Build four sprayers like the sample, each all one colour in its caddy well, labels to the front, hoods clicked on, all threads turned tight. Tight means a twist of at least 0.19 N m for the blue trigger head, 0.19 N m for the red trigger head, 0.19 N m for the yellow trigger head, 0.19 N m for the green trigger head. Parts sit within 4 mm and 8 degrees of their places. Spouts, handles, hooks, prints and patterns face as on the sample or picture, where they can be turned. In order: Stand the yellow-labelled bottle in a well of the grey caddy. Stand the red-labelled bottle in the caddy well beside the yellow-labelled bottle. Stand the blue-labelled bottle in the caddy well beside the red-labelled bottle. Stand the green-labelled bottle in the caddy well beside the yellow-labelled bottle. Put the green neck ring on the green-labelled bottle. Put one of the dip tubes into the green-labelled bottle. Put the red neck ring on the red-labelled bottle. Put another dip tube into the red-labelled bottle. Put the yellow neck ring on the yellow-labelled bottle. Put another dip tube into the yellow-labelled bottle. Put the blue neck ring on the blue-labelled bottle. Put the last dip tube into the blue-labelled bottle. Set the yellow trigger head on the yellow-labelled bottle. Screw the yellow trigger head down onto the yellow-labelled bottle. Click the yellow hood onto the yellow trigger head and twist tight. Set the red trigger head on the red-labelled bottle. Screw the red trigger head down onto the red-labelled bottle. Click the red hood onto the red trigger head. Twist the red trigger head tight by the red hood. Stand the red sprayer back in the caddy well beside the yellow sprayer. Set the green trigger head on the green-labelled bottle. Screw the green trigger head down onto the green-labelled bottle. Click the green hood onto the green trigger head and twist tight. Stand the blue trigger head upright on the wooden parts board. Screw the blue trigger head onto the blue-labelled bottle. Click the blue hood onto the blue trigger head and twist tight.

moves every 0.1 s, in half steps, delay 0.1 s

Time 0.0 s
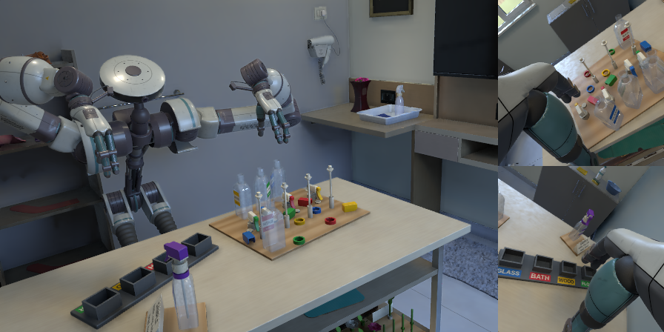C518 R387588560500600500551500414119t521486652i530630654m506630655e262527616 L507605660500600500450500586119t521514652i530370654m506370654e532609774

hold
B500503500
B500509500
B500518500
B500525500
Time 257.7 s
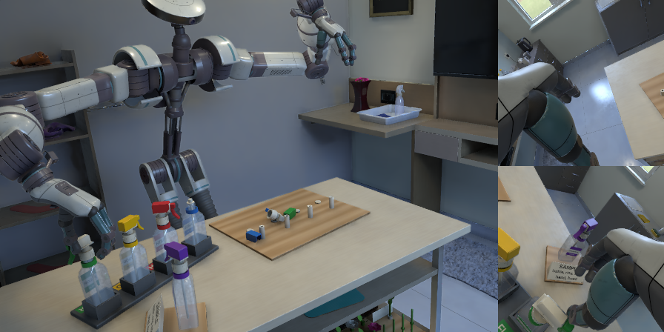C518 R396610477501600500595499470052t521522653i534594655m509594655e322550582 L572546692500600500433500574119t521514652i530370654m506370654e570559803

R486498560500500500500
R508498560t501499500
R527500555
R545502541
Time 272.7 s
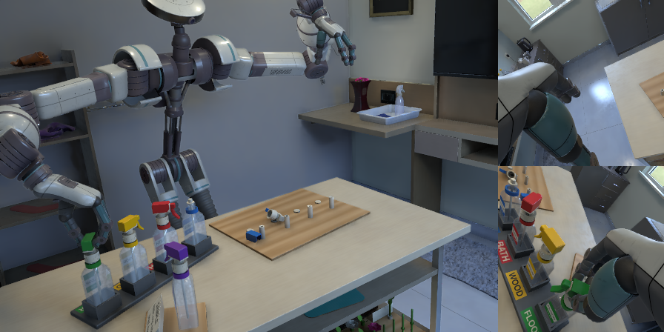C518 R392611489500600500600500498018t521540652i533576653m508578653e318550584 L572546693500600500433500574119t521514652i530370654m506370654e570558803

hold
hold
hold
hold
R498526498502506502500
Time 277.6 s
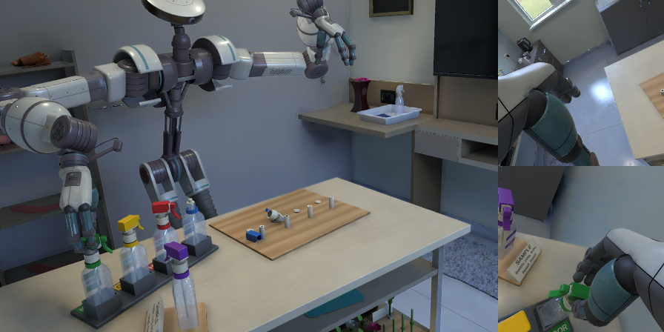C518 R394611487501600501507501400035t518530652i533583654m510588654e307547592 L572546692500600500433500574119t521514652i530370654m506370654e570559803

R502442500500498500500t502490501i500512501m500511500
R504426506t501490500i500512500m500511500
R514424518500494500500t501489500i500511500m499510500
R533434537500486500500t501491500i500509500m499507500
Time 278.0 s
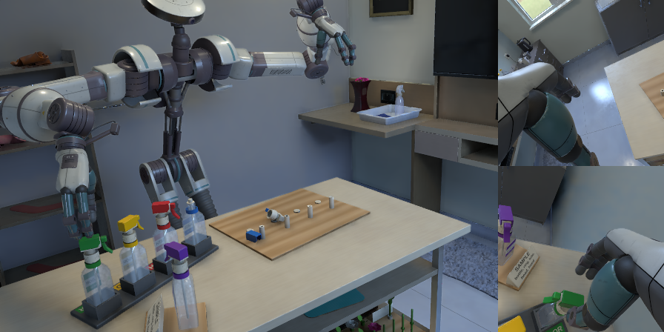C518 R394598488501600501508501400064t521517653i533599655m510602654e307546592 L572546692500600500433500574119t521514652i530370654m506370654e570558803

R555452557500480500500m500503500
R572470578500472500500
R582488590502468500500m500499500
R586502594502466500500
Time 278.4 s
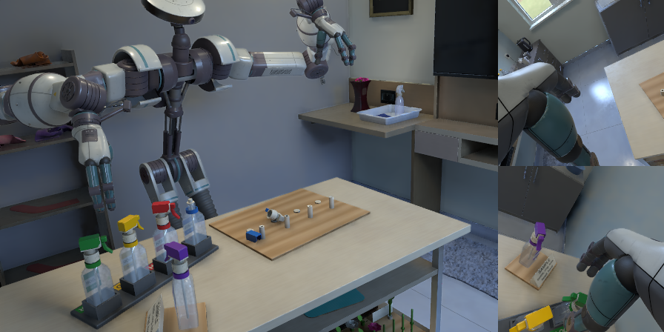C518 R406589501501600500525500403077t521510653i533606655m509607654e305545593 L572546692500600500433500574119t521514652i530370654m506370654e570558803

R586512594500466500500
R586520594500466500500
R586526594502466500500
R586532592502466500500e520502483
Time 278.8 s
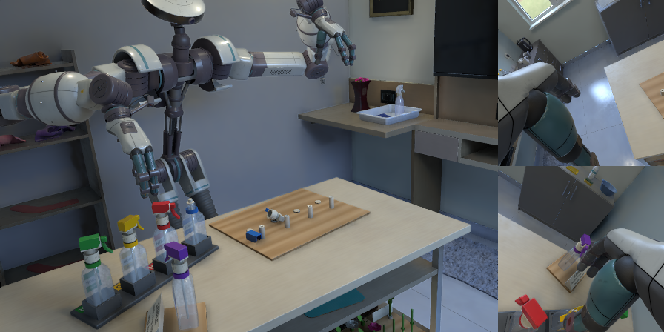C518 R424592521500600499547500412077t521510653i533606655m509606654e306545592 L572546692500600500433500574119t521514652i530370654m506370654e570559803

R584536592502466498500e524506483
R586538596502466498500e524510481
R586546596502466498500
R582544590502468498500
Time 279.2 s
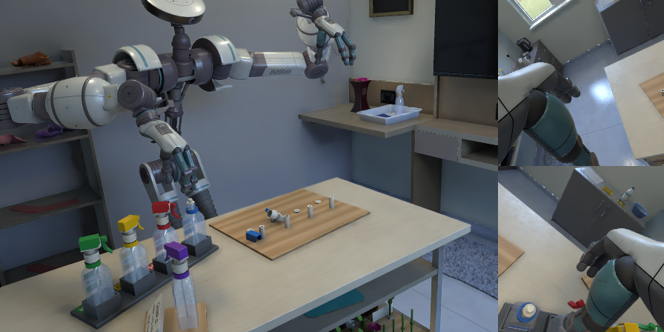C518 R441599541500600500567500426077t521510653i533606655m509606654e311547589 L572546692500600500433500574119t521514652i530370654m506370654e570559803

R582546588502468500500
R580546588502466500500
R580548588502468498500
R578550588500468498500
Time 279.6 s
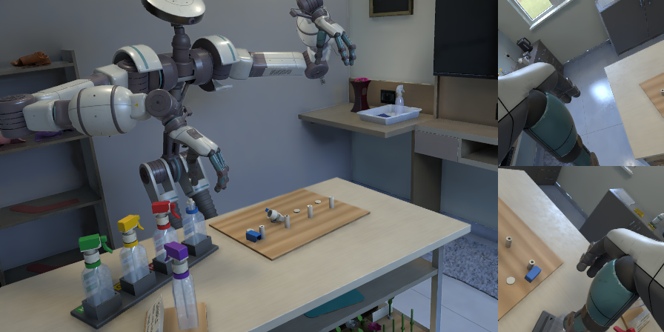C518 R458609559500600500583500444077t521510653i533606655m509606654e321552583 L572546692500600500433500574119t521514652i530370654m506370654e570559802

R578552588500468500500e565532470
R578556588500468500500e571530470
R578556586500470498500
R578560586502470498500
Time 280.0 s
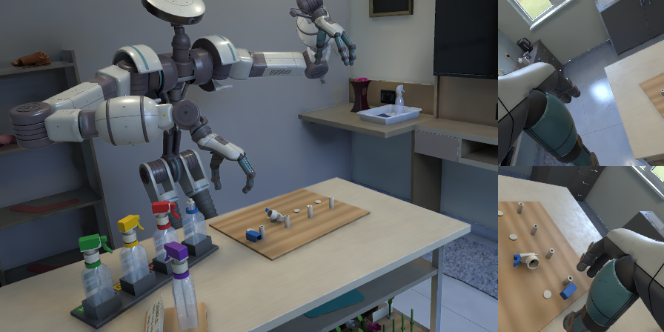C518 R475620578500600500593500464077t521510653i533606655m509606654e334559576 L572546692500600500433500574119t522514652i530370654m506370654e570559802

R576562584502470500500
R574564582500470500500
R570566578500472498500e580546490
R560566568500476498500e572544496
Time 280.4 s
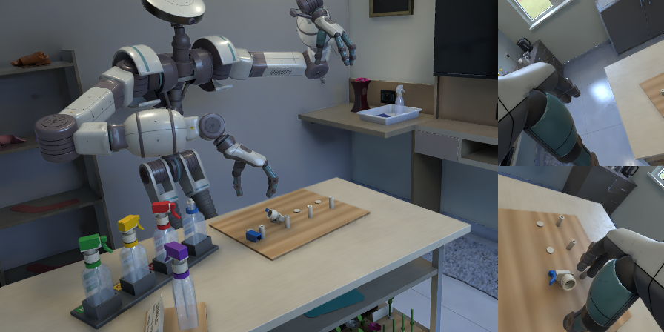C518 R491633595500600500599500485077t521510653i533606655m509606654e352570572 L572546692500600500433500574119t521514652i530370654m506370654e570559802

R549560555500480498500e560538500
R533554539500486500500e542532501
R521536525500492498500
R508520510500496498500
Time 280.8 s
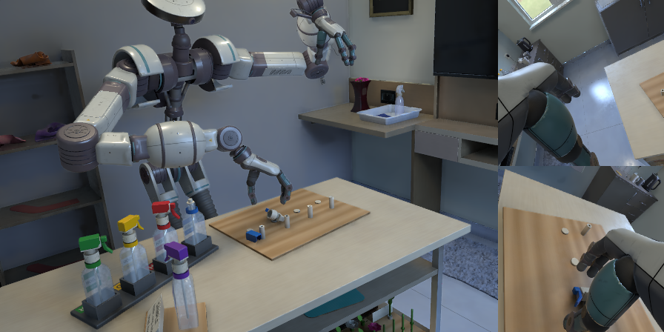C518 R500645606500600500600500498077t521510653i533606655m509606654e365578572 L572546692500600500433500574119t521514652i530370654m506370654e570559803

hold
hold
hold
R496520502502498500500
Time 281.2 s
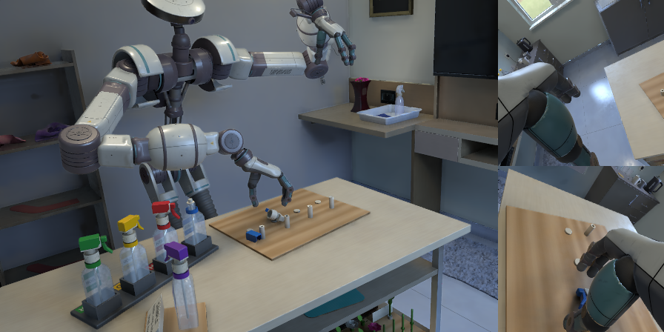C518 R501647606500600500600500499077t521510653i533606655m509606654e366579572 L572546692500600500433500574119t521514652i530370654m506370654e570558803

R490538502
R488542502
R494528500
R494516498
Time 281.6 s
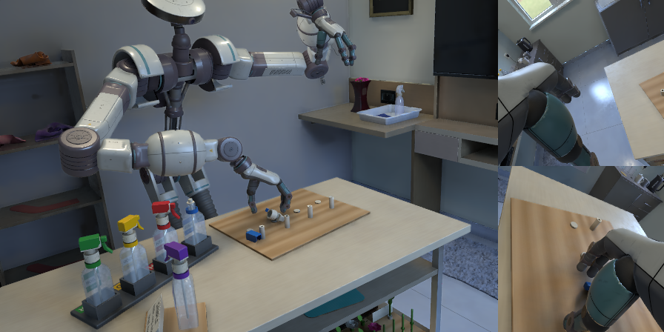C518 R499653607500600501600500500077t521510653i533606655m509606654e365582573 L572546692500600500433500574119t521514652i530370654m506370654e570559803

R490508498
R484502500
R480500501
R476500503
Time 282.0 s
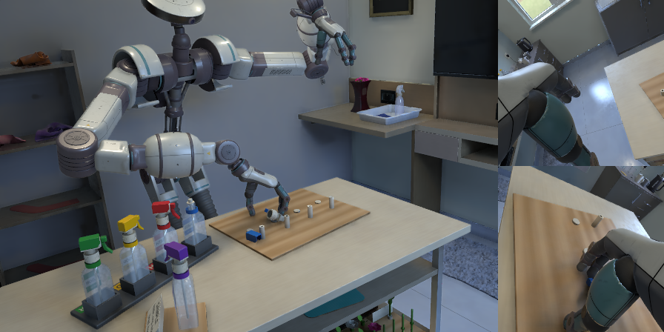C518 R497655606500600501600500500077t521510653i533606655m509606654e363582573 L572546692500600500433500574119t521514652i530370654m506370654e570558803

R474500503
R474500499
R474500495
R474500493
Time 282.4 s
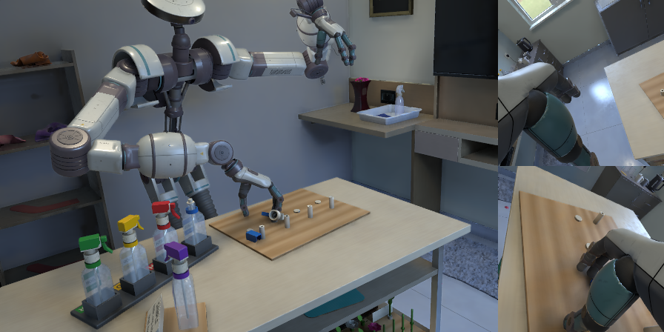C518 R491655607500600501600500500077t521510653i533606655m509606654e358581574 L572546692500600500433500574119t521514652i530370654m506370654e570558803

R476500491e478484499
R478500487
R482500490
R488494496
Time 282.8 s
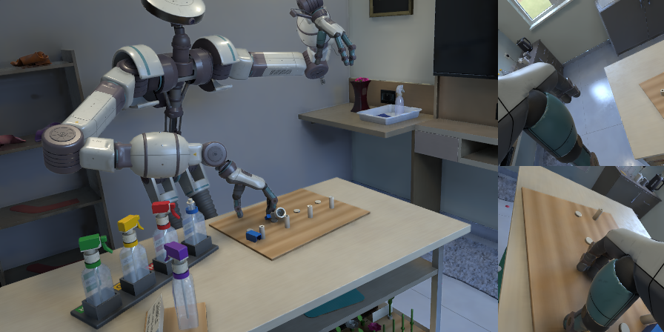C518 R486655605501600501600499500077t521510653i533606655m509606654e353579574 L572546692500600500433500574119t521514652i530370654m506370654e570559803

R494488504
R500472508
R504460510
R508454508
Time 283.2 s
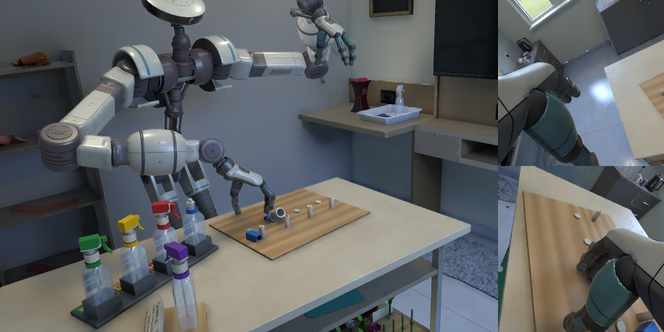C518 R485651605501600501600499500077t521510653i533606655m509606654e351577574 L572546692500600500433500574119t521514652i530370654m506370654e570559803

R510458508
R508472504
hold
hold
